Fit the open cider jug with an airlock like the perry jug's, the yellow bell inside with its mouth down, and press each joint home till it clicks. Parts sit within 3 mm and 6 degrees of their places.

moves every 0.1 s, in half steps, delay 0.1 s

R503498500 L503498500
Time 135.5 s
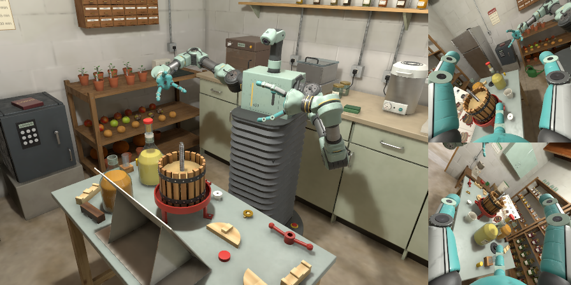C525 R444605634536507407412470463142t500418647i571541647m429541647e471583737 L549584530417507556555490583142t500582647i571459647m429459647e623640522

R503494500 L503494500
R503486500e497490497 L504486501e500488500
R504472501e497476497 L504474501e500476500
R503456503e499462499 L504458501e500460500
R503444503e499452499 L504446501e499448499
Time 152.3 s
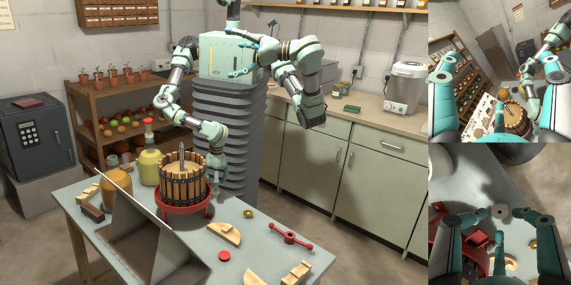C525 R503680532500600500589500455050t500467647i529517647m471517647e448606572 L516538513408507538537490592142t500582647i571459647m429459647e590594520

R497548503
R497538503
R499524504
hold
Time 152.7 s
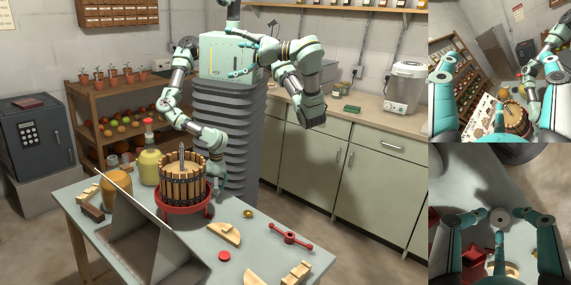C525 R503688532500600500589500455052t500466647i529517647m471517647e450610574 L516538513408507538537490592142t500582647i571459647m429459647e590594520

R500502503
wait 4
Rt500505500i496497500m504498500
hold
Rt500505500i496497500m504497500
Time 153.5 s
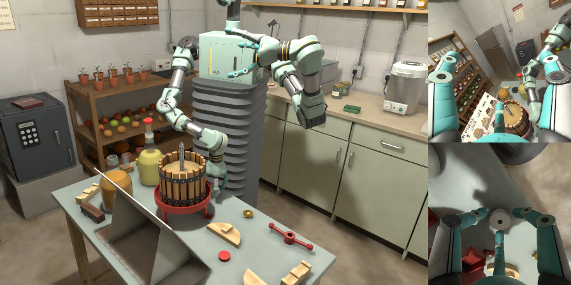C525 R503689532500600500589500455050t500467647i529517647m471517647e451611575 L516538513408507538538490592142t500582647i571459647m429459647e590594520

Rt500505500i495497500m504497500
Rt500505500i495497500m504497500
Rt500505500i495497500m505498500
Rt500505500i495497500m505498500
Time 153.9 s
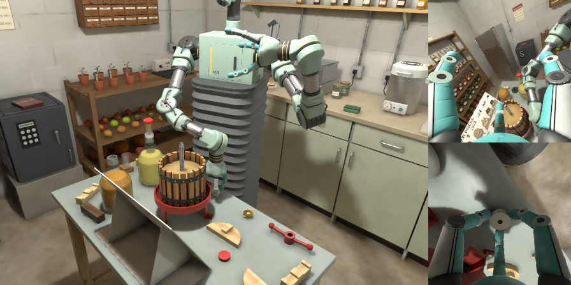C525 R503689532500600500589500455037t500474647i523513647m476513647e451611575 L516538513408507538538490592142t500582647i571459647m429459647e590594520

Rt500499500i500500499m505498500
Rt500506497i491495496m508496496
Rt500517492i478487488m520488489
Rt500522490i473485485m524486485
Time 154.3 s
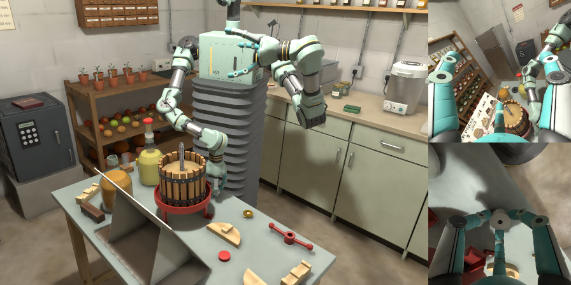C525 R503689532500600500589500455033t500475646i522512647m480512647e451611575 L516538513408507538538490592142t500582647i571459647m429459647e590594520

Ri474485485
R500488503
R500470503m524486486
R499442501
R499408501
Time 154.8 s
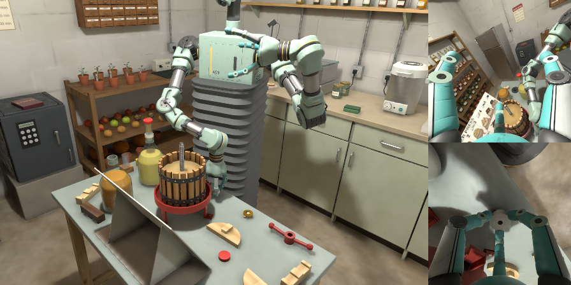C525 R503688532500600500589500455031t500477646i521512646m480511646e450610574 L516538513408507538538490592142t500582647i571459647m429459647e590594520

R496380501
R496362501
R492352503499500501500t500521490i473485484m526485484
R489348503496500501500t500524488i470483481m529484481
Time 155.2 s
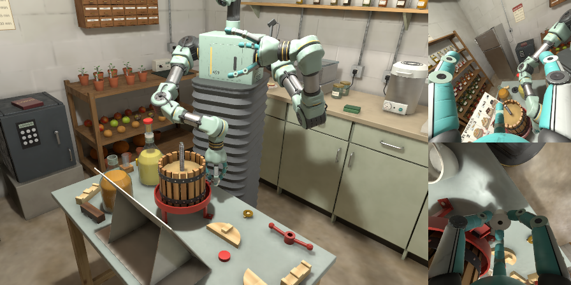C525 R503671531500600499589500455031t500477646i521512646m480511646e445601570 L516538513408507538538490592142t500582647i571459647m429459647e590594520

R484348502493502501500t500526486i467481478m531482478
R479350502492502500500t500527485i466480476m533481476
R470350499490502501500
R462352499486502503500
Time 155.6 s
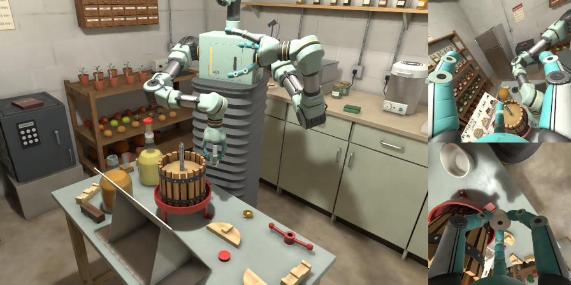C525 R501647531499600496589499454030t500477646i520511646m480512646e439587566 L516538513408507538538490592142t500582647i571459647m429459647e590594520

R450356496480502503500
R441362495475502503500
R424374492468504504500
R409386489462504505500
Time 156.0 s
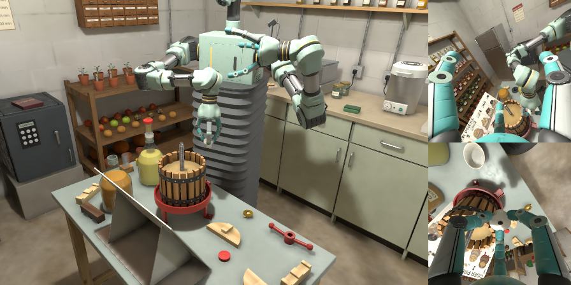C525 R494625530498599486588495454030t500478646i521511646m480512646e431572565 L516538513408507538538490592142t500582647i571459647m429459647e590594520

R394406488456504505500
R381424484453506505500i466482476m532480476
R371444482456506505500
R363458480460506503500
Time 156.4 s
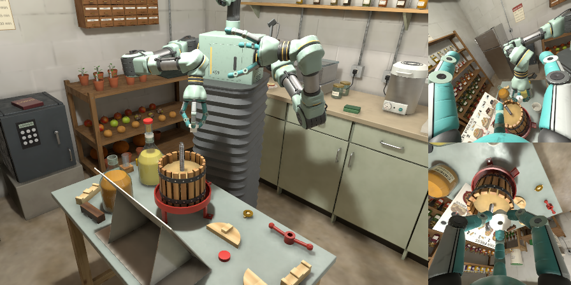C525 R478608526495593464588486454030t500478646i521511646m480512646e416562572 L516538513408507538538490592142t500582647i571459647m429459647e590594520

R358474478473506502500
R354488477484506499500
R353504476500506497500
R353518473513508496500
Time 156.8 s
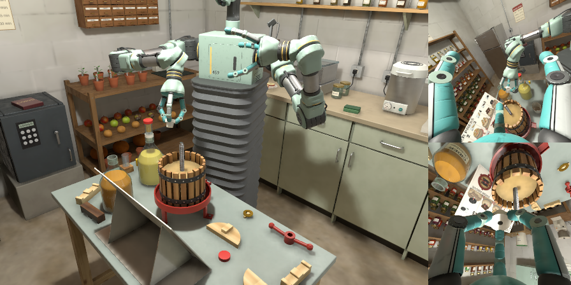C525 R456603522493586449586479454030t500478646i520511646m480512646e400562587 L516538513408507538537490592142t500582647i571459647m429459647e590594520

R357532474525508494500
R363540474535506493500
R368548474542506491500t500526486i465483476m532479476
R375552475547506490500
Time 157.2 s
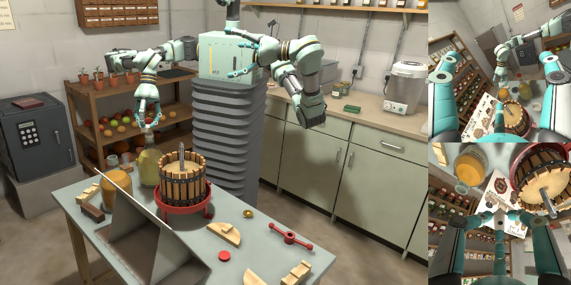C525 R433608517494591459584482448030t500478646i520511646m480512646e394565596 L516538513408507538537490592142t500582647i571459647m429459647e590594520

R384552475547506493500
R392548478545506494500
R404542481540504494500
R424534486532504496500
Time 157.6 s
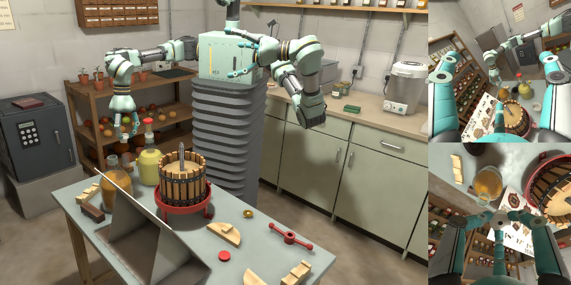C525 R414617513498599484581492442030t500478646i519513646m479511646e397563591 L516538513408507538537490592142t500582647i571459647m429459647e590594520

R445522490523504497500i468480477m534482476
R469512497t500525487i470479478m534485477
Rt500519491i479481485m529491484
Rt500518492i480482487m528491485
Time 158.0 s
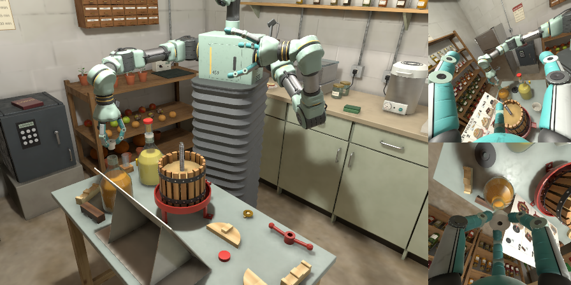C525 R403622511500600500580499440030t500478646i517515646m477508646e404561583 L516538512408507538537490592142t500582647i571459647m429459647e590594520

Ri479482486m528491485
hold
hold
Rt500519491i475486485m525487485
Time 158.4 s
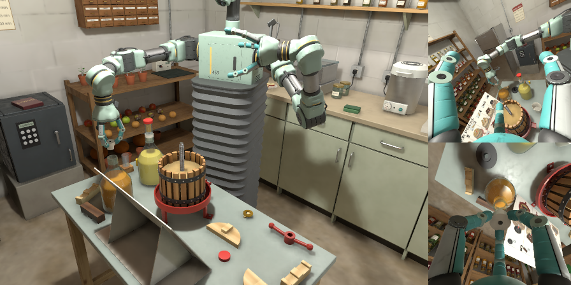C525 R403622511500600500580500440031t500477646i521511646m480512646e404561583 L516537513408507538537490592142t500582647i571459647m429459647e590594520

hold
Rt500520490i472487484m524485485
hold
Rt500521490i471487483m525484484
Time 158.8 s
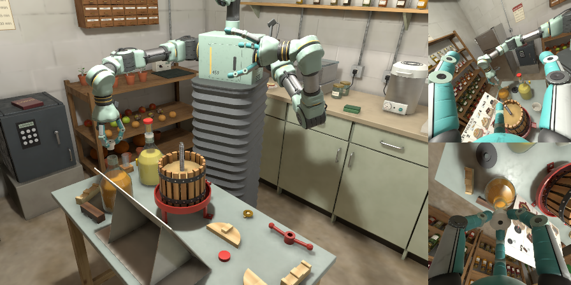C525 R403622511500600500580500440030t500477646i522510646m481513646e404561583 L516538513408507538537490592142t500582647i571459647m429459647e590594520

Ri470486482m526483483
Rt500522489
hold
R501498504
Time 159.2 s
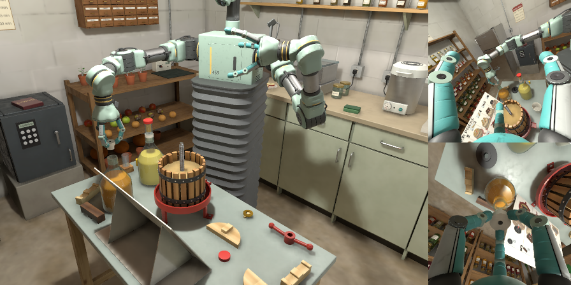C525 R403622511500600500580500440030t500477646i521511646m480512646e404561583 L516538513408507538538490592142t500582647i571459647m429459647e590594520

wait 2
R503514506500498500500
R503532506
R503548506500496500500
R501552504
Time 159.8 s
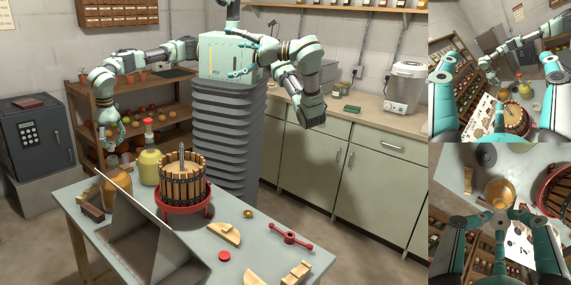C525 R403625512500600500580500441030t500477646i521511646m480512646e404563583 L516538513408507538538490592142t500582647i571459647m429459647e590594520

R500546503
R501536504500496500500
R501522504500484500500
R501512504500472500500i470486482m526483483
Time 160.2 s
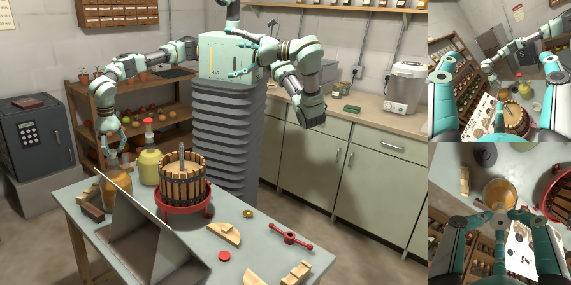C525 R403633511500600500582500442030t500477646i521511646m480512646e405567582 L516538513408507538537490592142t500582647i571459647m429459647e590594520

R501504504500462500500
R500500503500458500500
R500498503500456500500t500519491i473488485m523485486
R500498503500456500500
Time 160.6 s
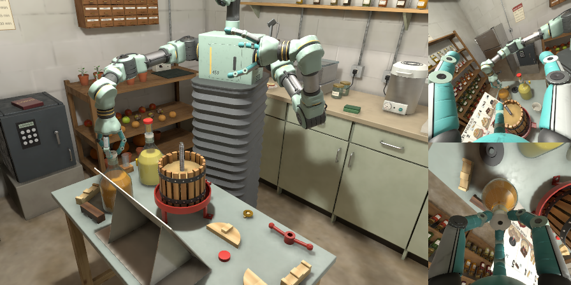C525 R403634512500600500591500460030t500477646i520512646m480511646e405568582 L516538513408507538538490592142t500582647i571459647m429459647e590594520

R501498504500456500500
R503496503499456499500
R503496503499456499500i476485485m526488485
R500496503499456499500t500521490i475484485m528488484
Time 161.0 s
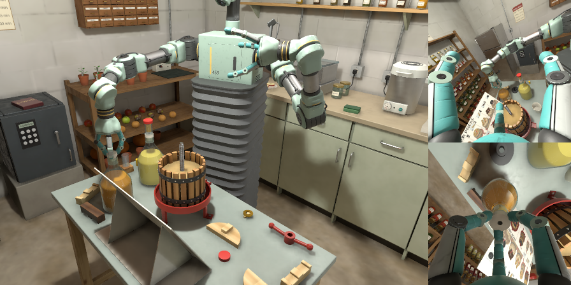C525 R403634512500600500599500483031t500477646i519513646m478509646e405567582 L516538513408507538538490592142t500582647i571459647m429459647e590594520

R501496504499456501500t500520491i477484486m527489485
R503496503499456501500t500522489i472485483m528486483
R503496503499456501500t500519491i476486486m525487486
R503496503500456500500t500522489i474483483m529487483
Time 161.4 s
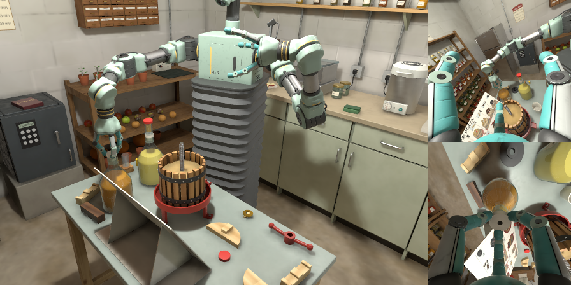C525 R403634512500600500600500508030t500477646i519514646m478509646e405566582 L516538513408507538538490592142t500582647i571459647m429459647e590594520

R503496503500456500500t500524487i472480480m533487479
R503496503500458500500t500527485i471477477m537488476
R501496504500510500500t500526486i472475478m538489476
Ri474473478m539491476
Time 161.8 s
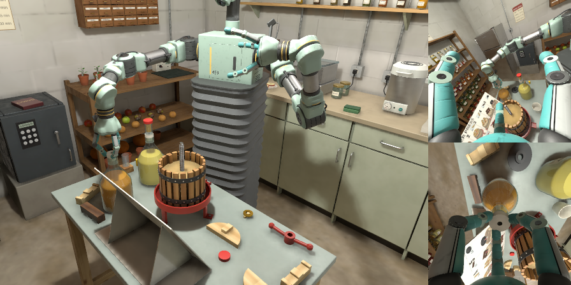C525 R403634512500600500596500530030t500478645i515516645m476505645e405566582 L516538513408507538538490592142t500582647i571459647m429459647e590594520

Rm540492476
R501496504
hold
R501498504i472473476m539491476
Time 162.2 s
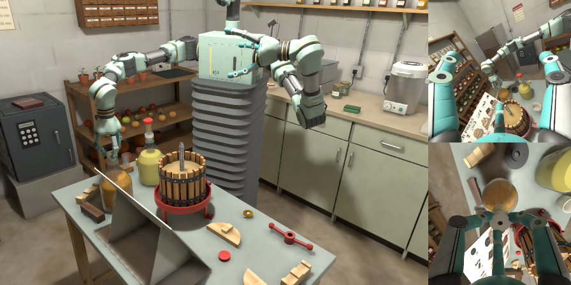C525 R403634511500600500598500518029t500478645i518515646m478508646e405566582 L516538513408507538537490592142t500582647i571459647m429459647e590594520

R501502504499504499500
R503506503499506499500
R501512504i472472476m539492476
R501516504
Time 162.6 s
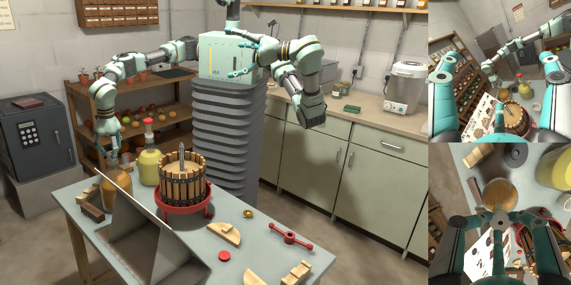C525 R403634511500600500599500515029t500478645i519514646m479508645e405566582 L516537513408507538538490592142t500582647i571459647m429459647e590594520

R501520504500500500500
R501522504
R501526504i471472476m538493477
R501530504
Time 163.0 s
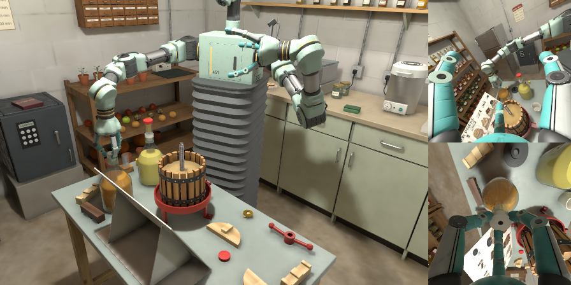C525 R403635511500600499599500514029t500478645i520514646m480509645e405567582 L517537513408507538538490592142t500582647i571459647m429459647e590594520

R501532504i467479476m532484478
R501536504
R500538506
R501538504
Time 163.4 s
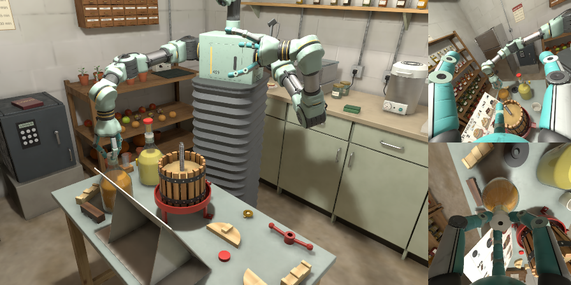C525 R403636511500600499599500514029t500478645i519515645m479507645e406567582 L517537513408507538538490592142t500582647i571459647m429459647e590594520

R501536504
R501540504
R501546504
R497500500500500500500
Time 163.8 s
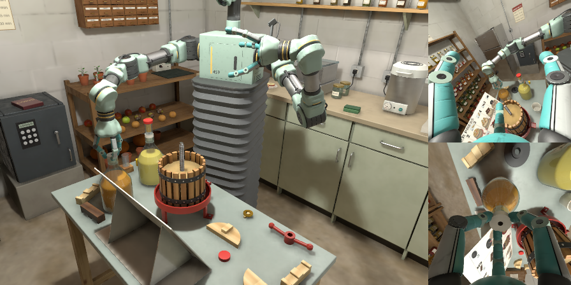C525 R403637511500600499599500515029t500478645i519515645m479507644e406568581 L517537513408507538538490592142t500582647i571459647m429459647e590594520

hold
hold
hold
hold
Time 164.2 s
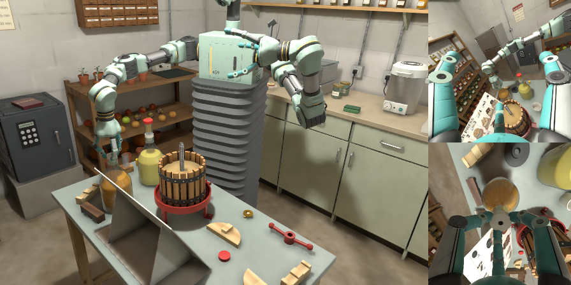C525 R403637511500600499599500515029t500478645i520515645m480507644e406568581 L516538512408507538537490592142t500582647i571459647m429459647e590594520

hold
R499498501
R499496501
R499494501
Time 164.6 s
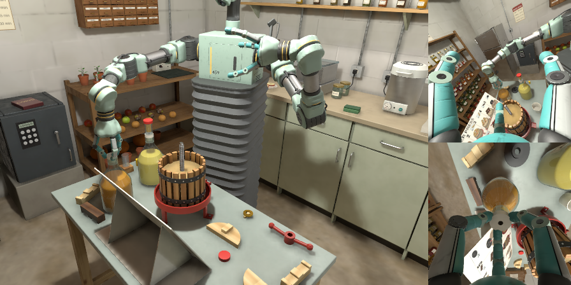C525 R403636511500600499599500515029t500478645i519515645m480507644e406568582 L516537513408507538537490592142t500582647i571459647m429459647e590594520

hold
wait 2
Rt500514494i482488491m518492491
Rt500501500i499500500m501500500
R499498501t500499500i501501500m499501500
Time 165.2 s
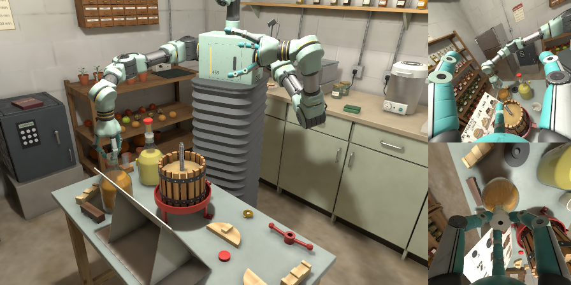C525 R403636511500600499599500515030t500478645i520515645m479507645e406567582 L516537513408507538537490592142t500582647i571459647m429459647e590594520

Rt500498500i502501500m498501500
Rt500497499i502501499m498501499
R499494504t500491500i506502500m493505500
R500480506i508502501m493506501
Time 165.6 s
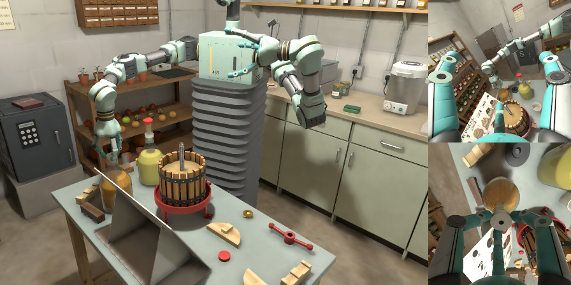C525 R403636511500600499599500515036t500475645i523517645m477509645e406567582 L516538513408507538537490592142t500582647i571459647m429459647e590594520

R499458507t500493501i508501501m495506502
R499428516494500503500i503500501m497505501
R499406527490500507500t500498501
R497408548480498514500i500499500
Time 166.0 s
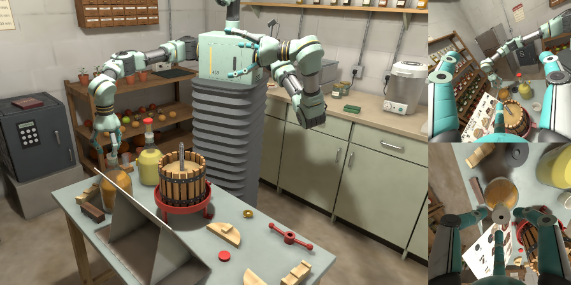C525 R403630511499600497599501515052t500467646i530518646m471516646e404564583 L516538512408507538538490592142t500582647i571459647m429459647e590594520

R495420565473498521500i500499500
R493440578466498526500
R493452583462498527500
R494462589462498527500
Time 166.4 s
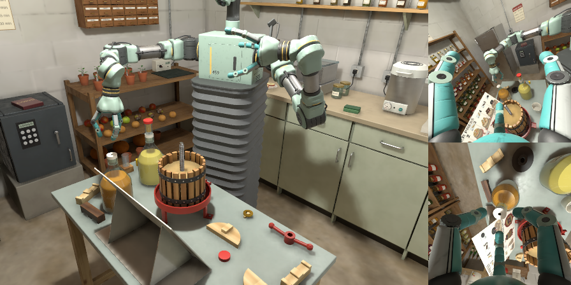C525 R401617520487598483598515514053t500466647i530517647m470517646e393557597 L516537513408507538538490592142t500582647i571459647m429459647e590594520

R495468593461496529500
R494482606465496527500
R492502619469496526500
R490528627482496516500
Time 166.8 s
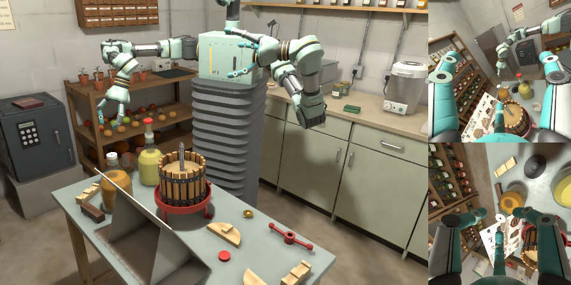C525 R399613535473589462594533511053t500466647i530517647m470517646e383557617 L516538513408507538538490592142t500582647i571459647m429459647e590594520

R490554625494496506500
R487576613508496494500
R488594600521496487500
R488606589530496481500
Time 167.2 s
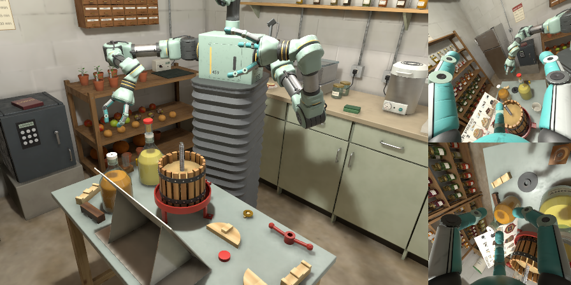C525 R397622554471586459592537511053t500466647i530517647m470517646e379562637 L516537513408507538538490592142t500582647i571459647m429459647e590594520

R489612582535498476500
R488616578538498473500
R489616576539498471500
R489614574538498473500e503526500
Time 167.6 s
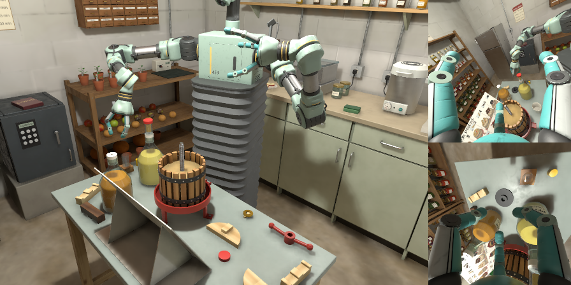C525 R395640567483596476596522519053t500466647i530517647m470517646e379567644 L516538513408507538537490592142t500582647i571459647m429459647e590594520

R489608571535498476500e504526490
R492590559530498479500
R495568545523498483500
R497540528
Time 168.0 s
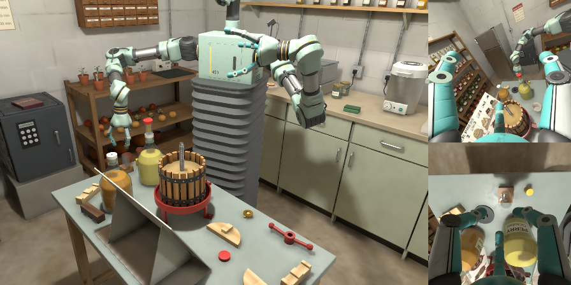C525 R393658578497600495597504522053t500466647i530517647m470517646e379571645 L516537513408507538537490592142t500582647i571459647m429459647e590594520

R502520516507500496500
hold
hold
hold
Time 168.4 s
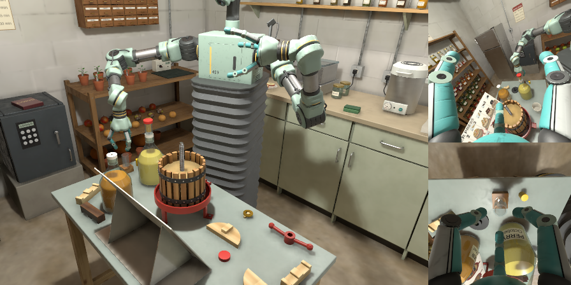C525 R393662581500600499597500523053t500466647i530517647m470517646e380573644 L516537513408507538537490592142t500582647i571459647m429459647e590594520

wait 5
R501496499
hold
hold
hold
R503512503501500499500t500503500i498499500m502499500
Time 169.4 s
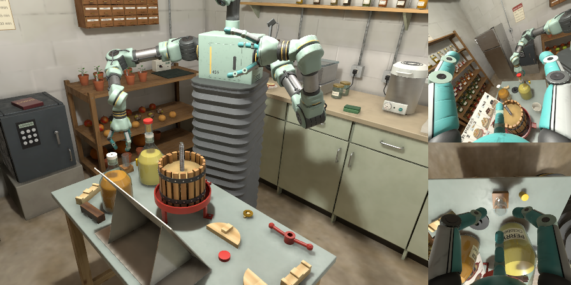C525 R393662581500600499597500523053t500466647i530517647m470517646e380573644 L516537513408507538537490592142t500582647i571459647m429459647e590594520

R504530501t500503499i496498499m503499499
R506554503t500510497i488493496m512494496
R504572501t500503499i497498499m503499499
R503582503t500508498i491495497m509495498
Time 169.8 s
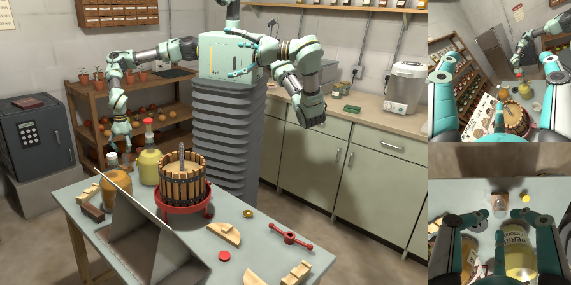C525 R394667581500600500597500523039t500472645i523514645m476514644e380575642 L516537513408507538537490592142t500582647i571459647m429459647e590594520

R501582501t500496502i505503503m495502503
R501568501i505503502
R501552501t500494502m494503502
R501530501
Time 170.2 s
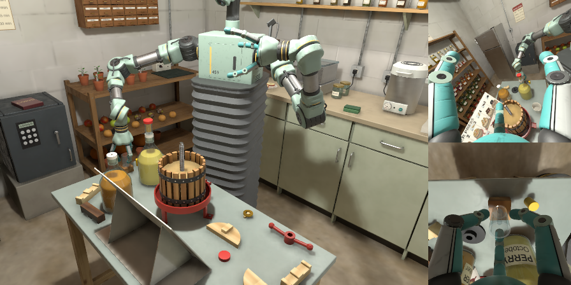C525 R394680581501600500597499523043t500470646i526515646m474515646e382582639 L516538513408507538537490592142t500582647i571459647m429459647e590594520

hold
hold
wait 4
Rt500505500i496498500m504498500
hold
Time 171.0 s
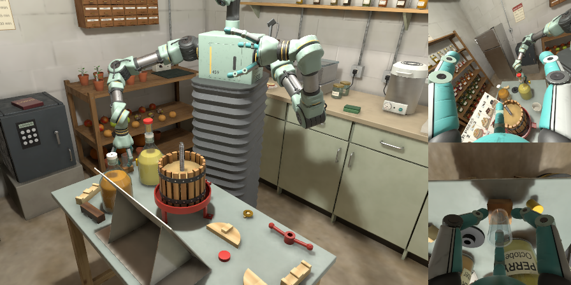C525 R394683581500600500597500523047t500469647i527516646m473515646e383584638 L516538513408507538537490592142t500582647i571459647m429459647e590594520

Rt500506500i496498500m504498500
Rt500505500i496498500m504498500
Rt500505500i496498500m504498500
Rt500505500i496498500m504498500
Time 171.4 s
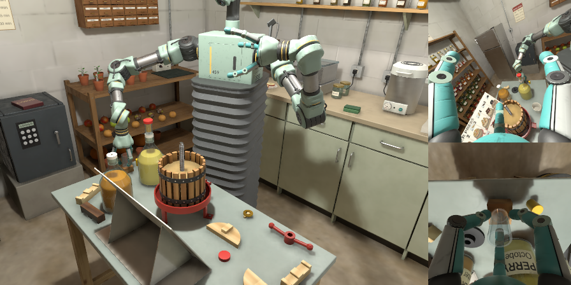C525 R394683581500600500597500523036t500475647i523514646m477513646e383584638 L516537513408507538537490592142t500582647i571459647m429459647e590594520

Rt500506500i496497500m504498500
Rt500500499i501500500m504498500
Rt500511495i487492494m513493494
Rt500521488i474485484m525485484
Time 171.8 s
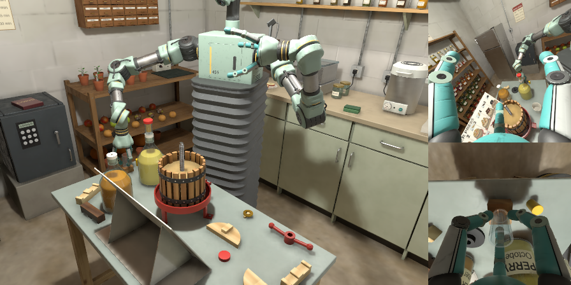C525 R394683581500600500597500523031t500478648i521513647m480512647e383584638 L516537513408507538537490592142t500582647i571459647m429459647e590594520

Rt500523488i472484482m526485482
Rt500520490i474486485m523486486
R501488501m522486487
R501472501
